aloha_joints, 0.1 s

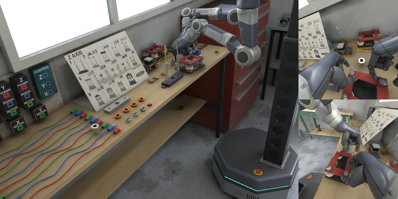R joints -21 43 15 44 36 -97 -56, 459 54 100, -52 10 -85, 20 98 0, 21, tips 15 22 125, 15 72 125, 7 44 74, -10 40 66, -22 39 59. L joints -52 -4 41 107 -10 -65 47, 469 160 100, 15 -27 -95, -88 -48 0, 21, tips 18 -22 125, 15 -72 125, 7 -44 67, -10 -41 59, -22 -41 53. Torso joints 669. Base. Camera -336 1414 698, 56 -65 -51, -79 -61 -8
[-0.900, -0.068, 0.721, 1.865, -0.167, -1.134, 0.821, 0.22, 0.018, -0.022, 0.125, 0.015, -0.072, 0.125, 0.007, -0.044, 0.067, -0.010, -0.041, 0.059, -0.022, -0.041, 0.053, -0.374, 0.759, 0.269, 0.764, 0.623, -1.689, -0.971, 0.22, 0.015, 0.022, 0.125, 0.015, 0.072, 0.125, 0.007, 0.044, 0.074, -0.010, 0.040, 0.066, -0.022, 0.039, 0.059, 0.669, 0.000, 0.000, 0.000]

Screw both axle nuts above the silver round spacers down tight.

[-0.896, -0.007, 0.710, 1.949, -0.202, -1.266, 0.783, 0.26, 0.016, -0.019, 0.124, 0.015, -0.075, 0.125, 0.006, -0.044, 0.073, -0.010, -0.041, 0.064, -0.022, -0.040, 0.055, -0.390, 0.738, 0.283, 0.891, 0.632, -1.741, -0.876, 0.25, 0.015, 0.019, 0.125, 0.015, 0.074, 0.125, 0.006, 0.044, 0.075, -0.010, 0.040, 0.066, -0.022, 0.040, 0.060, 0.669, 0.000, 0.000, 0.000]
